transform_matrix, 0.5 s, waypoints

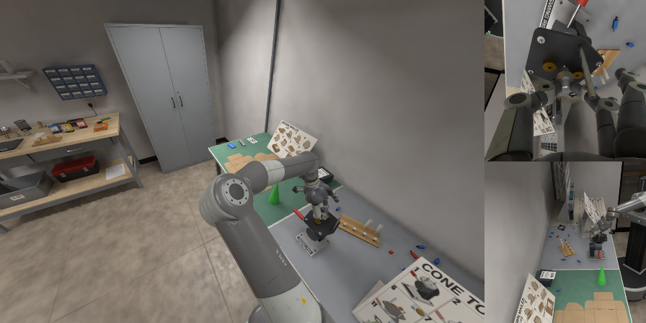R 543 -53 266, -8 -50 -86, 95 -31 10, 11, tips 0 -17 175, 30 94 177, 0 17 179, -30 94 176. Base. Camera 23 181 903, 75 22 -62, 28 -96 0
matrix: 0.314 0.946 -0.077 0.543 0.808 -0.309 -0.501 -0.053 -0.497 0.095 -0.862 0.266; gripper: 0.011; thumb: 0.000 -0.017 0.175; index: 0.030 0.094 0.177; middle: 0.000 0.017 0.179; ring: -0.030 0.094 0.176
base: 0.000 0.000 0.000

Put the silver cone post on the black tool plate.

matrix: 0.315 0.946 -0.077 0.543 0.808 -0.310 -0.501 -0.053 -0.497 0.095 -0.862 0.261; gripper: 0.000; thumb: 0.000 -0.011 0.172; index: 0.030 0.095 0.176; middle: 0.000 0.002 0.173; ring: -0.030 0.095 0.176
